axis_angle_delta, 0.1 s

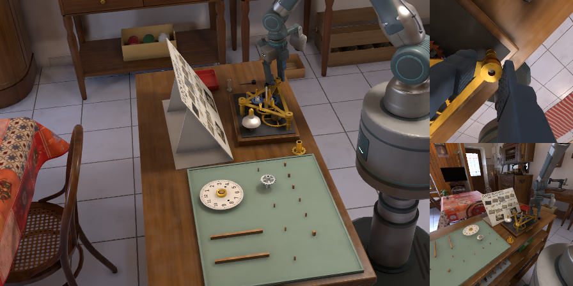R 430 -254 99, -9 -5 -99, -83 -55 10, 31. Base. Camera 554 1607 1242, 5 -79 -61, -100 -3 -5

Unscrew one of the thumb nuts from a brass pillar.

position: -0.1 0.1 0.1; rotation: 0.01 0.01 -1.00 4.8; gripper: 3.8
base: 0.0 0.0 0.0
